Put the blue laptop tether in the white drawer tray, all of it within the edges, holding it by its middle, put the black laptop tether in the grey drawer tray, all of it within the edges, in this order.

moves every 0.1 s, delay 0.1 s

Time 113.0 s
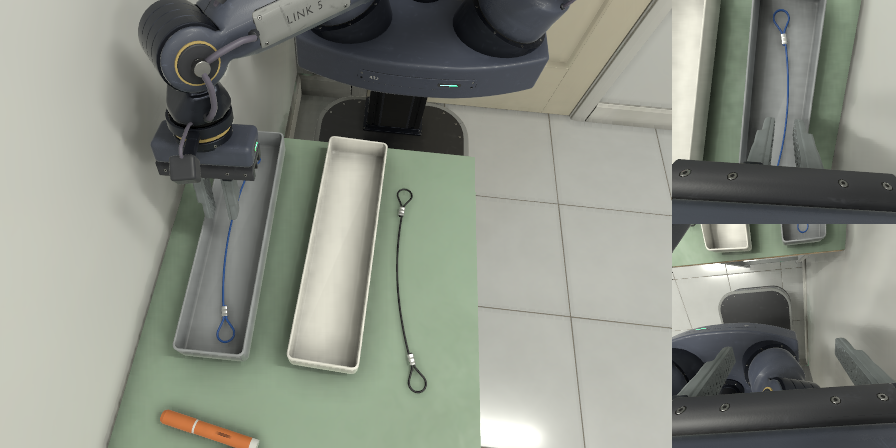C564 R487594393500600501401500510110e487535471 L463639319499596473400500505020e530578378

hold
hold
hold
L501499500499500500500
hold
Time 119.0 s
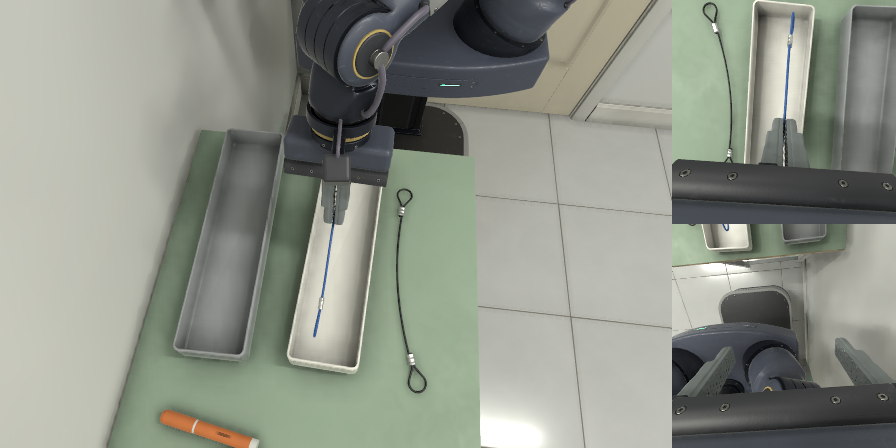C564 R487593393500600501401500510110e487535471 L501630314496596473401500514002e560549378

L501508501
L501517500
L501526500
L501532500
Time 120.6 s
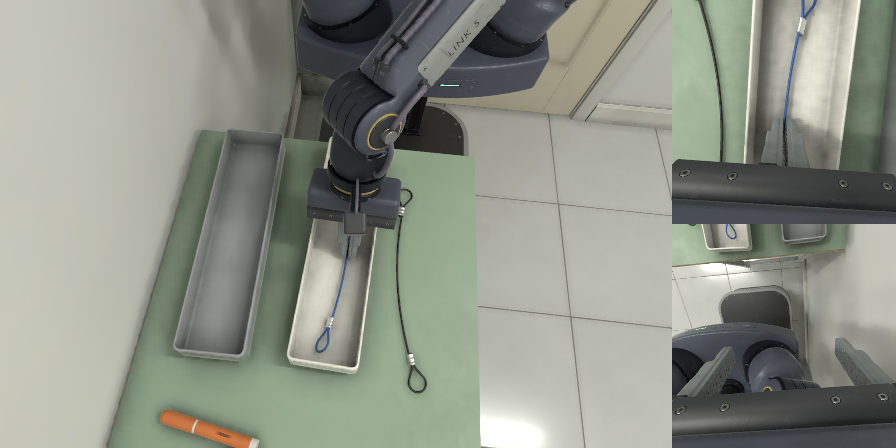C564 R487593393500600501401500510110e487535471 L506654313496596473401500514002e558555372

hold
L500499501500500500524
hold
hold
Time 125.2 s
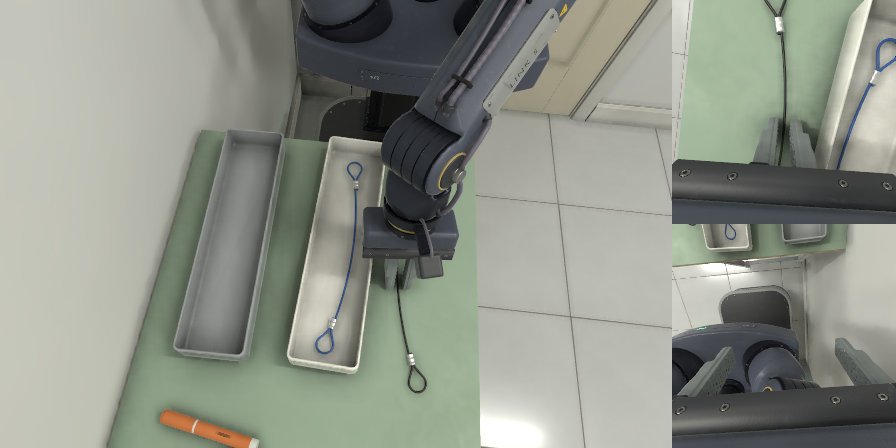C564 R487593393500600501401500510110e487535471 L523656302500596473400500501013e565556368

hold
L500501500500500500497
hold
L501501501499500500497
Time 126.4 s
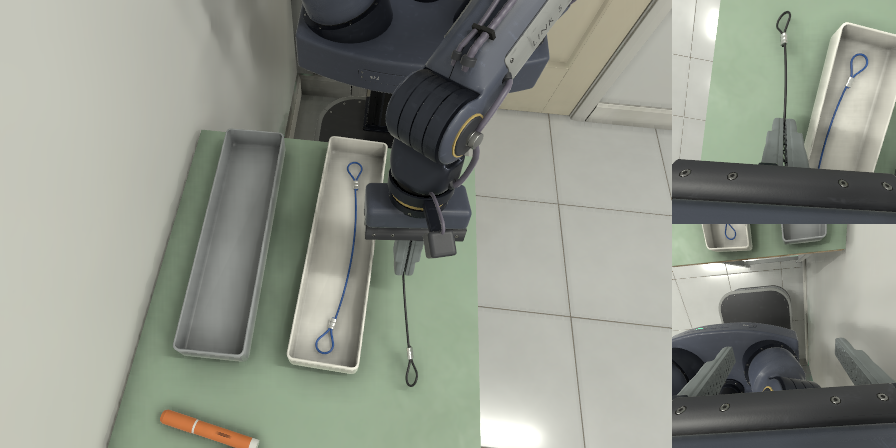C564 R487593393500600501401500510110e487535471 L523639302500596473400500501002e568551372

L470461507500502501506
L453477511500502501500
L445491512500502502500
L443497512499502502500
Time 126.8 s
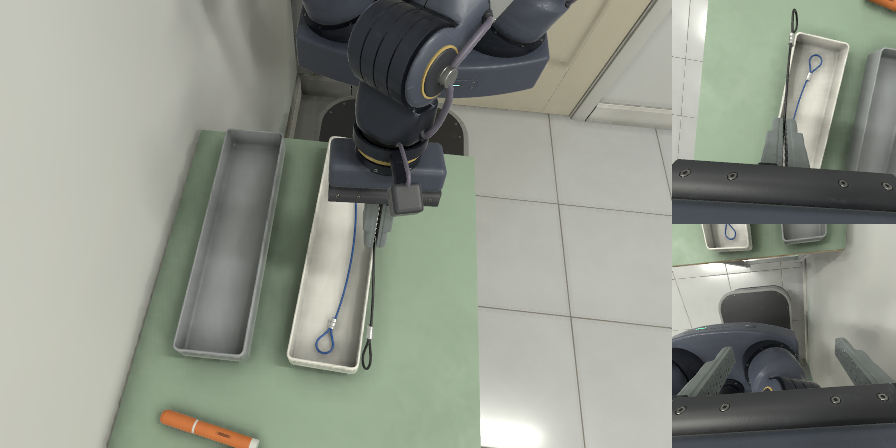C564 R487593393500600501401500510110e487535471 L507625306497596473400498504002e563550376

L442499513499502502500
L441501514500502502500
L442504513500502502500
L445507512500502502500
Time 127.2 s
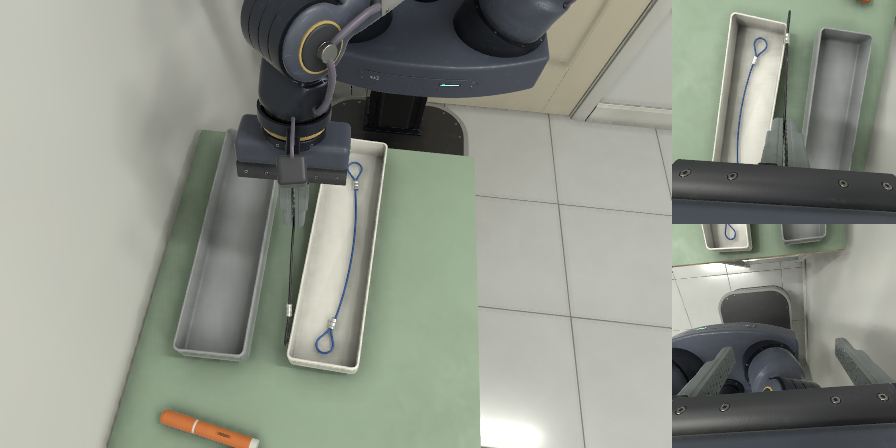C564 R487593393500600500401500510110e487535471 L486625311494596473400496506002e551556376

L450508511499502502500
L459508510499502502500
L470508507
L483505504500501501500
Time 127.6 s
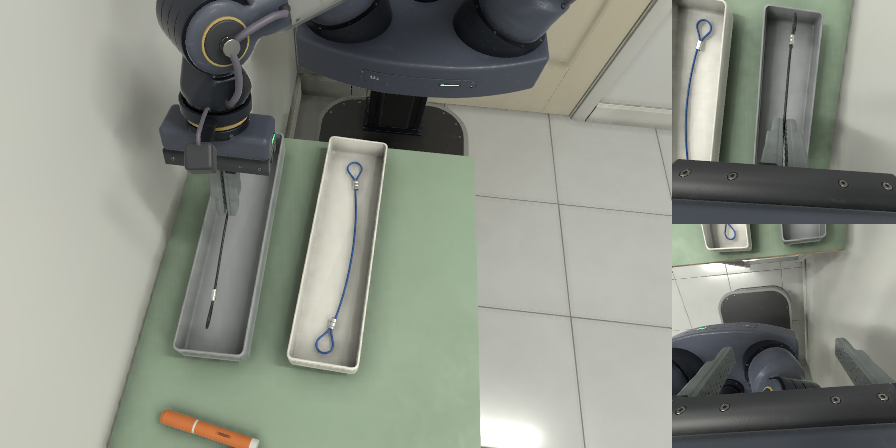C564 R487593393500600500401500510110e487535471 L466629316492596473401494509002e537569377

L493502502
L499499501500500501500
hold
hold
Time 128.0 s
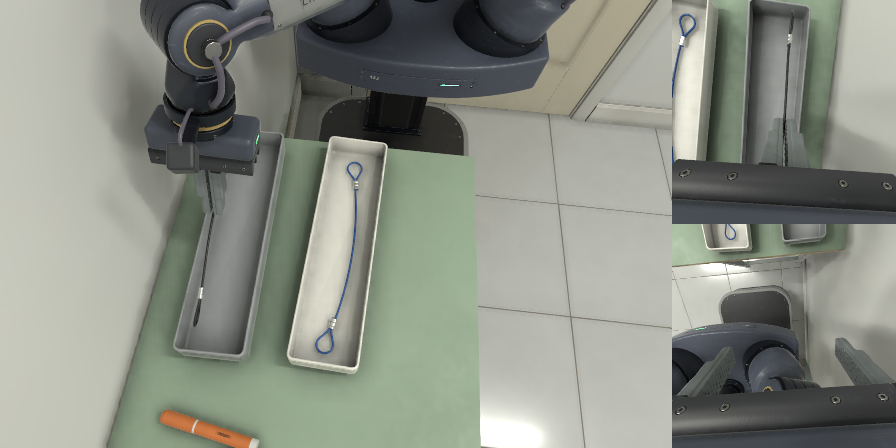C564 R487593393500600501401500510110e487535471 L463630317491596473401493509002e533574378

hold
L501500501
L501507501
L501516501
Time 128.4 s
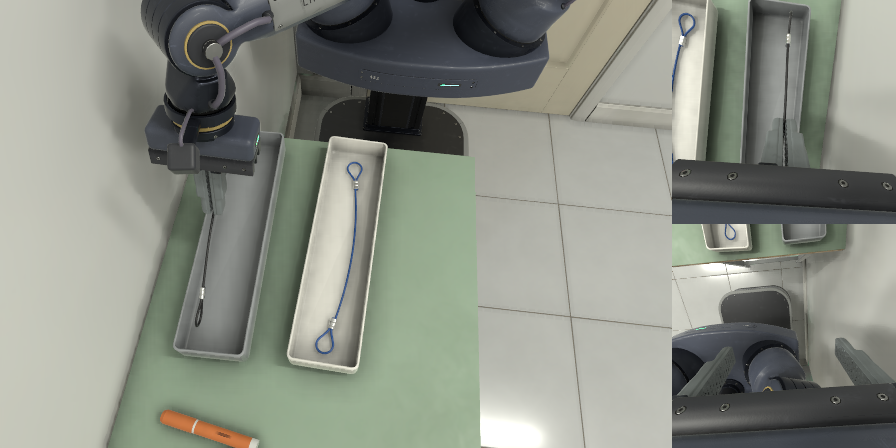C564 R487593393500600501401500510110e487535471 L463630317491596473401493509002e533574377

L502526500
L502530500
L501528500
L501522501
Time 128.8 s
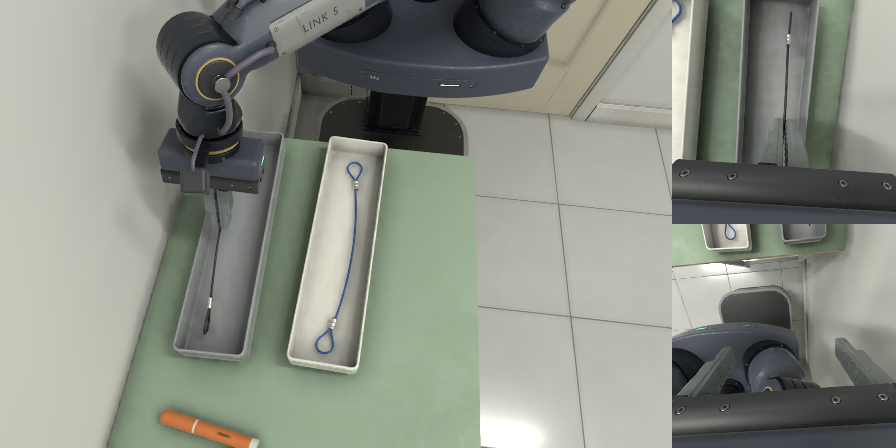C564 R487593393500600501401500510110e487535471 L463641317491596473401493509002e533575377

L502517501
L504514501
L506513500
L508512500
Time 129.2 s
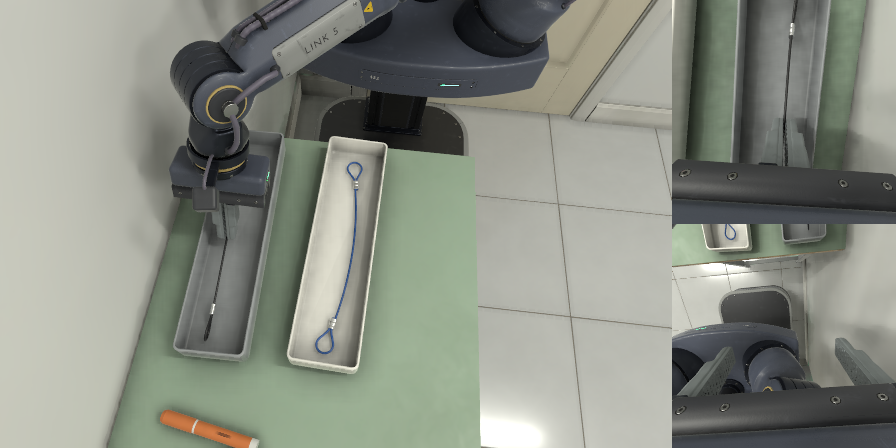C564 R487593393500600501401500510110e487535471 L464649317491596473401493509002e533576376

L510510500e507497495
L510508501
L507505501
hold
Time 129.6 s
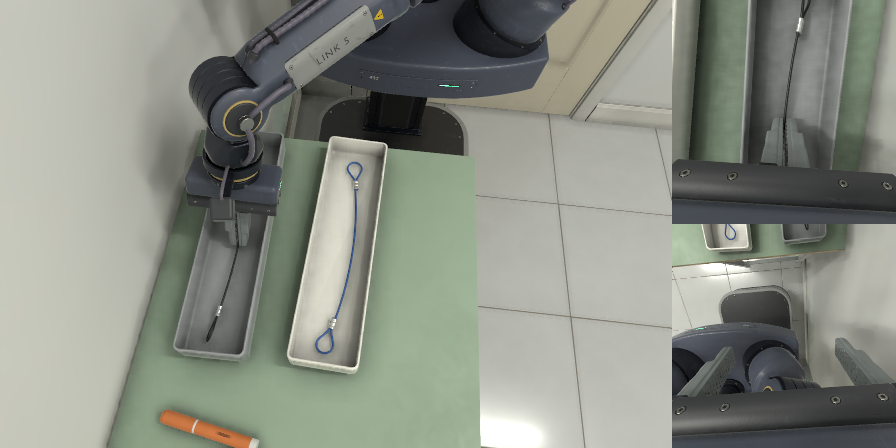C564 R487593393500600500401500510110e487536471 L467653316491596473401493509002e535575374

hold
hold
hold
L501499501500500500524
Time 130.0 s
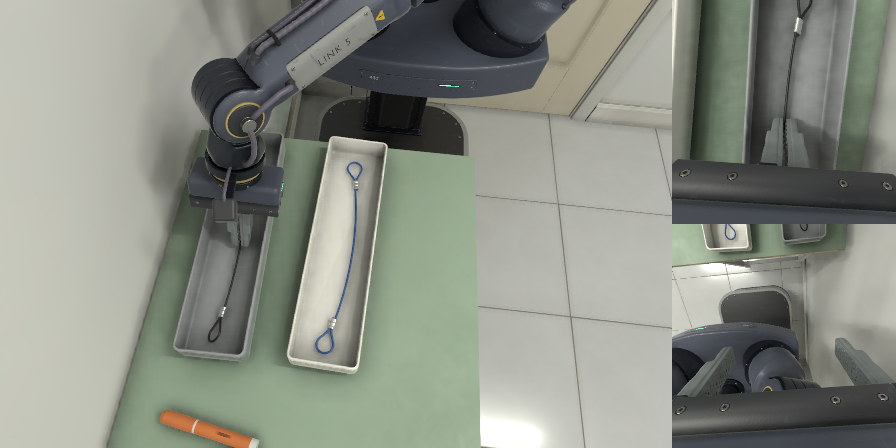C564 R487593393500600501401500510110e487535471 L468654316491596473401493509002e535575374

hold
hold
hold
hold
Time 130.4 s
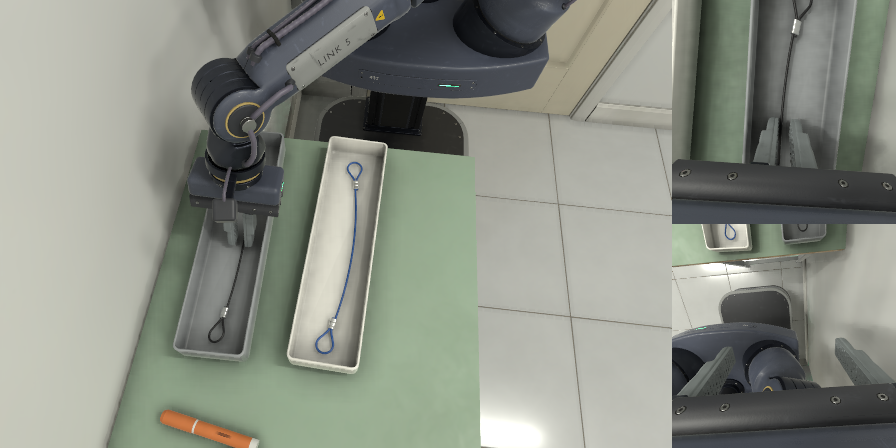C564 R487593393500600501401500510110e487535471 L468654316491596473401493509019e535575374

hold
L501496501
L501488500
L501478500
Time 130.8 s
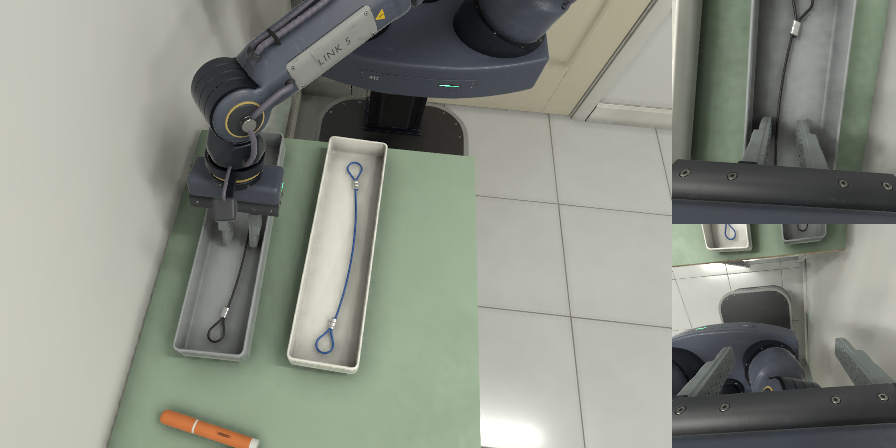C564 R487593393500600501401500510110e487535471 L468653316491596473401493509026e535575374

L501467501
L503460502
L509455504
L517456506
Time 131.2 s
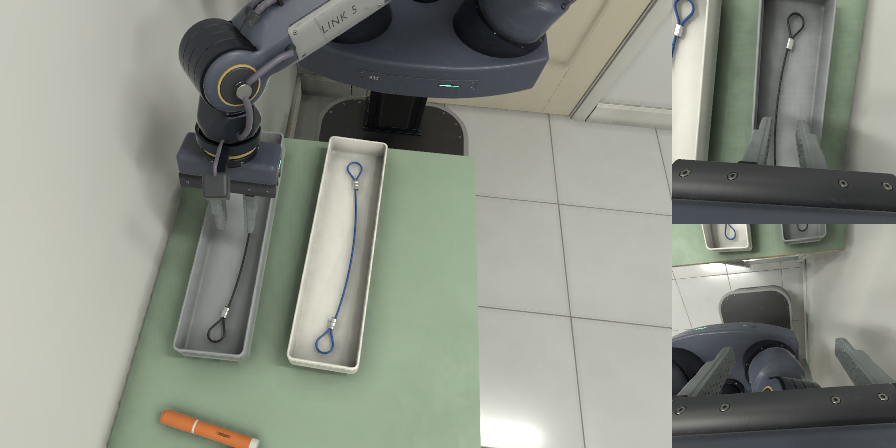C564 R487593393500600501401500510110e487535471 L468639316491596473401493509026e537570376

L526460509
L533468511
L535476511
L532483510
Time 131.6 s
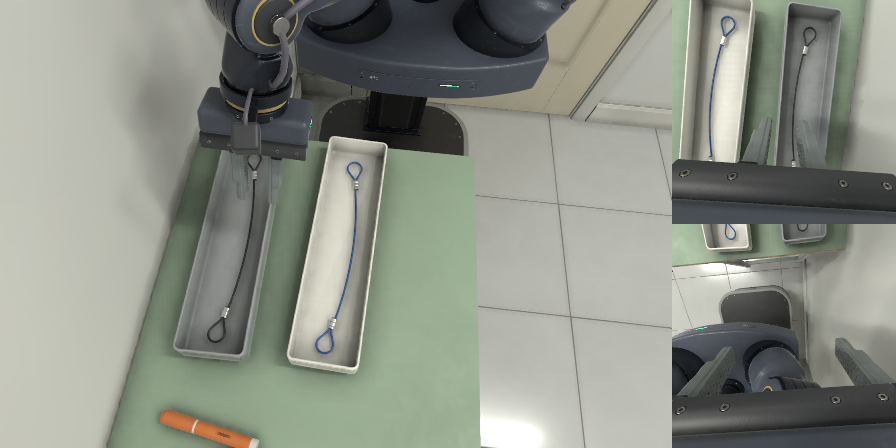C564 R487593393500600501401500510110e487535471 L480624319490596473401493509026e547557379

L524489508
L517492505
L508496503
hold
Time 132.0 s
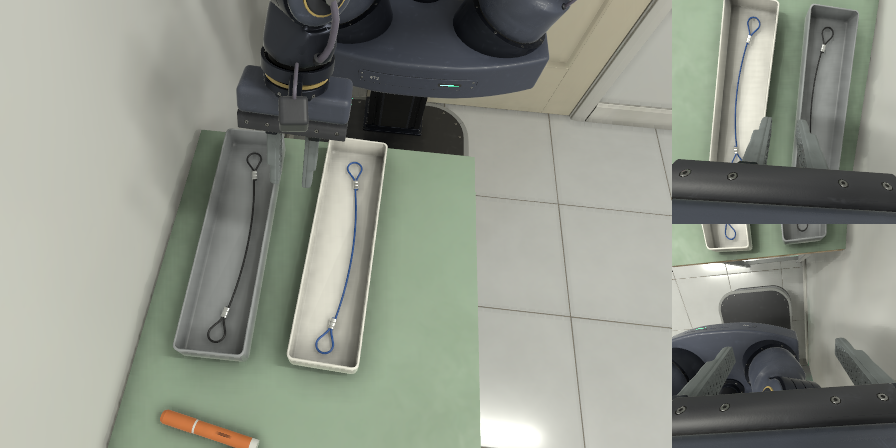C564 R487593393500600501401500510110e487535471 L488620322490596473401493509026e556549382

hold
hold
hold
hold
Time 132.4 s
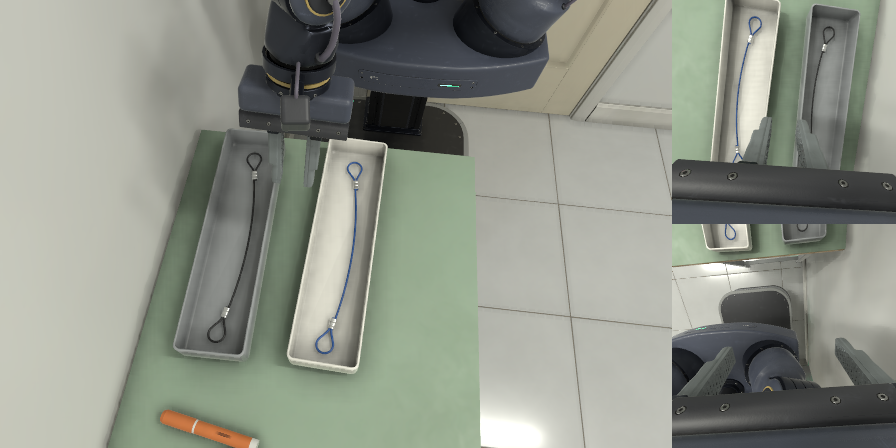C564 R487593393500600501401500510110e487535471 L488620322491596473401493509026e556548382

hold
hold
hold
hold
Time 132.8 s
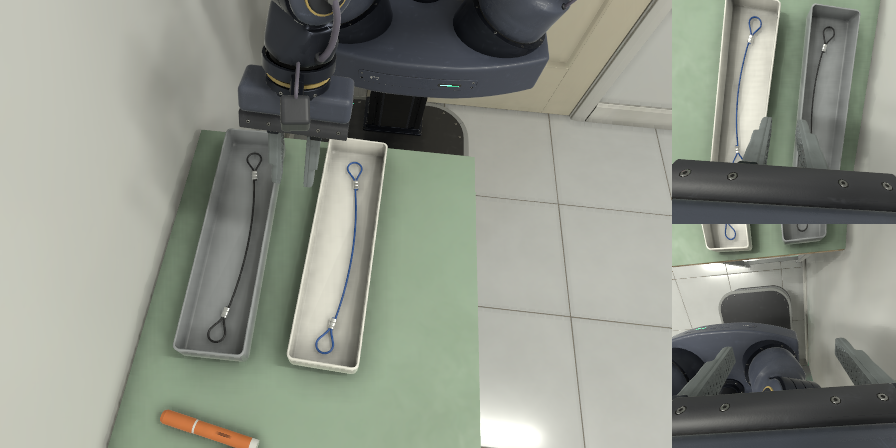C564 R487593393500600501401500510110e487535471 L488620322491596473401493509026e556548382

hold
hold
hold
hold
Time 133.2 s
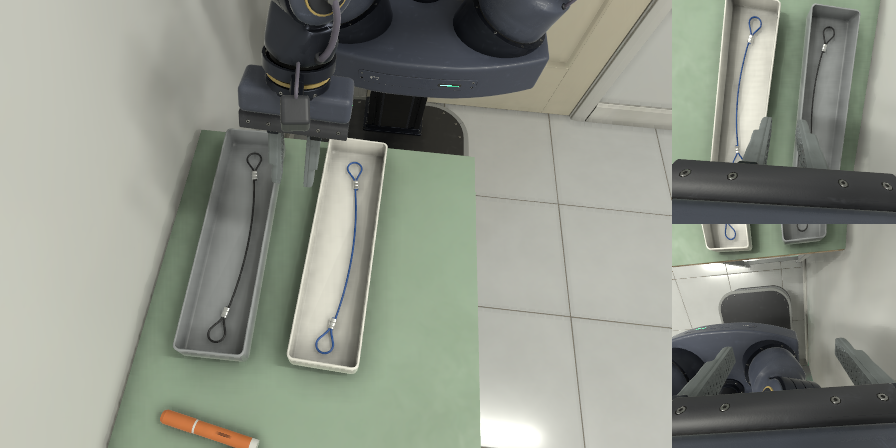C564 R487593393500600501401500510110e487535471 L488620322491596473401493509026e556548382

done
